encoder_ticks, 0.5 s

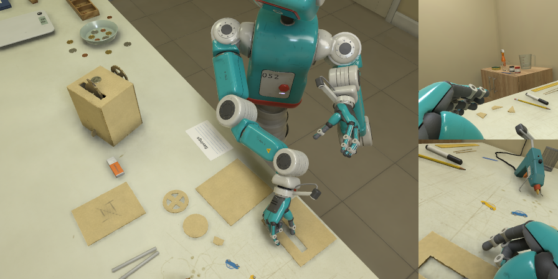R joints 74 -10 -53 53 1 -72 108, 531 55 16, 42 42 -80, 71 -71 0, 21, tips 10 10 82, 10 52 83, 4 29 49, -6 26 44, -14 26 39. L joints 51 19 -14 144 7 -101 75, 396 111 191, 70 -48 -53, -70 -60 -38, 63, tips 10 8 81, 14 -69 82, 3 -70 83, -8 -70 80, -19 -69 68. Torso joints 183. Camera 876 -46 738, -63 -12 -77, -18 98 0
2885,1936,1449,2646,2062,1229,3278,21,10,10,82,10,52,83,4,29,49,-6,26,44,-14,26,39,2633,2268,1888,3685,2124,893,2897,63,10,8,81,14,-69,82,3,-70,83,-8,-70,80,-19,-69,68,183

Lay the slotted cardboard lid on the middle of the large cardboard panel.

2901,1947,1381,2622,2107,1255,3321,21,10,9,82,10,52,83,3,29,49,-7,27,44,-14,26,39,2632,2268,1888,3685,2124,895,2897,63,10,8,81,14,-69,82,3,-70,83,-8,-70,80,-19,-69,68,183
